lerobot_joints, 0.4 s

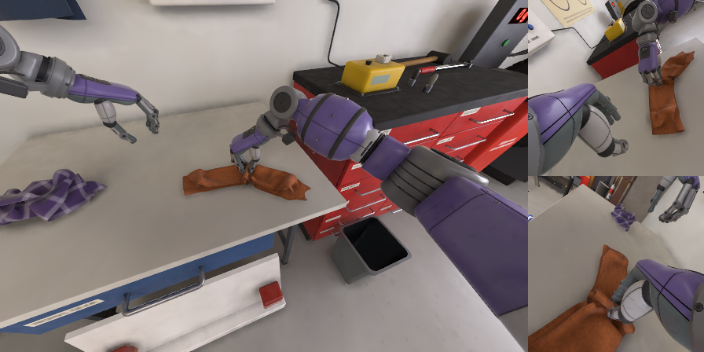R joints 104 16 -68 70 93 -69 -44, 570 55 135, 0 4 -100, 1 100 4, 2, tips 13 35 125, 20 52 126, 4 52 126, -13 47 122. L joints 99 65 -45 94 96 -74 -20, 557 291 269, 7 -6 -100, -70 71 -9, 35, tips 15 -21 124, 21 -72 125, 4 -72 125, -13 -73 121. Torso joints 343. Base. Head 0 46. Camera 190 0 499, 70 0 -72, 0 -100 0
{"right_j1.pos": 103.5, "right_j2.pos": 16.3, "right_j3.pos": -67.9, "right_j4.pos": 70.4, "right_j5.pos": 93.2, "right_j6.pos": -69.3, "right_j7.pos": -43.8, "right_grip.pos": 2, "right_thumb_x.pos": 13.5, "right_thumb_y.pos": 34.7, "right_thumb_z.pos": 125.2, "right_index_x.pos": 19.7, "right_index_y.pos": 52.2, "right_index_z.pos": 125.9, "right_middle_x.pos": 3.6, "right_middle_y.pos": 52.0, "right_middle_z.pos": 126.1, "right_ring_x.pos": -12.8, "right_ring_y.pos": 47.4, "right_ring_z.pos": 121.5, "left_j1.pos": 98.6, "left_j2.pos": 64.8, "left_j3.pos": -44.6, "left_j4.pos": 94.3, "left_j5.pos": 95.6, "left_j6.pos": -74.5, "left_j7.pos": -20.4, "left_grip.pos": 37, "left_thumb_x.pos": 14.9, "left_thumb_y.pos": -21.5, "left_thumb_z.pos": 124.3, "left_index_x.pos": 20.9, "left_index_y.pos": -71.7, "left_index_z.pos": 125.1, "left_middle_x.pos": 4.1, "left_middle_y.pos": -71.7, "left_middle_z.pos": 125.1, "left_ring_x.pos": -12.6, "left_ring_y.pos": -72.6, "left_ring_z.pos": 121.3, "t1.pos": 343.1, "forward.pos": 0.0, "left.pos": 0.0, "turn_left.pos": 0.0, "pan.pos": 0.0, "tilt.pos": 45.9}

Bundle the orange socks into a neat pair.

{"right_j1.pos": 108.4, "right_j2.pos": 20.7, "right_j3.pos": -64.9, "right_j4.pos": 77.8, "right_j5.pos": 95.2, "right_j6.pos": -76.0, "right_j7.pos": -37.6, "right_grip.pos": 0, "right_thumb_x.pos": 16.3, "right_thumb_y.pos": 54.8, "right_thumb_z.pos": 118.5, "right_index_x.pos": 19.5, "right_index_y.pos": 39.9, "right_index_z.pos": 120.8, "right_middle_x.pos": 4.2, "right_middle_y.pos": 46.1, "right_middle_z.pos": 123.1, "right_ring_x.pos": -12.7, "right_ring_y.pos": 47.1, "right_ring_z.pos": 121.2, "left_j1.pos": 98.6, "left_j2.pos": 64.8, "left_j3.pos": -44.6, "left_j4.pos": 94.2, "left_j5.pos": 95.6, "left_j6.pos": -74.5, "left_j7.pos": -20.5, "left_grip.pos": 36, "left_thumb_x.pos": 15.0, "left_thumb_y.pos": -21.4, "left_thumb_z.pos": 124.3, "left_index_x.pos": 20.9, "left_index_y.pos": -71.6, "left_index_z.pos": 125.1, "left_middle_x.pos": 4.1, "left_middle_y.pos": -71.6, "left_middle_z.pos": 125.1, "left_ring_x.pos": -12.6, "left_ring_y.pos": -72.7, "left_ring_z.pos": 121.3, "t1.pos": 343.1, "forward.pos": 0.1, "left.pos": 0.1, "turn_left.pos": 0.0, "pan.pos": 0.1, "tilt.pos": 45.9}
